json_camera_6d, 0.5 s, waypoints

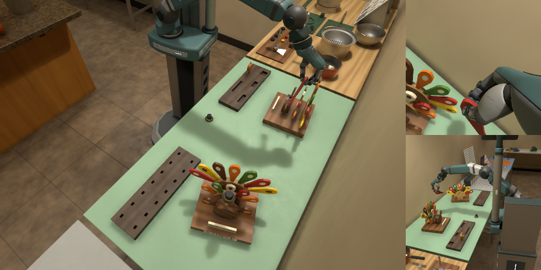R 396 -212 933, -4 63 77, 79 49 -36, 3, tips 16 36 124, 21 54 125, 4 54 125. Base. Camera 920, 1 -60 -80
{"arm": {"position": [0.396, -0.212, 0.933], "rotation": [0.607, -0.599, 0.522, 0.794, 0.490, -0.360], "gripper": 0.003, "thumb": [0.016, 0.036, 0.124], "index": [0.021, 0.054, 0.125], "middle": [0.004, 0.054, 0.125]}, "base": [0.000, 0.000, 0.000]}

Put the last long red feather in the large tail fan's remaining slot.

{"arm": {"position": [0.395, -0.211, 0.933], "rotation": [0.608, -0.598, 0.522, 0.793, 0.491, -0.361], "gripper": 0.000, "thumb": [0.017, 0.055, 0.117], "index": [0.020, 0.043, 0.121], "middle": [0.004, 0.047, 0.122]}, "base": [-0.111, -0.007, 0.137]}
